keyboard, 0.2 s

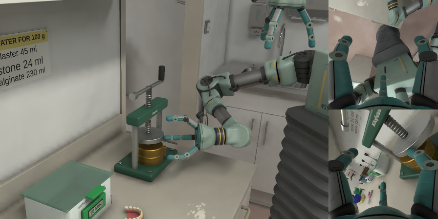R 36 500 1051, -99 2 -10, 2 100 7, 123, tips 0 -70 147, 59 33 147, -61 35 146. L 332 158 985, 0 100 0, -33 0 94, 142, tips 0 82 147, 71 -41 147, -71 -41 147. Camera 643, 1 36 93, 100 -4 0

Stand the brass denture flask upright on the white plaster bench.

R> d7 f16 w18 z2
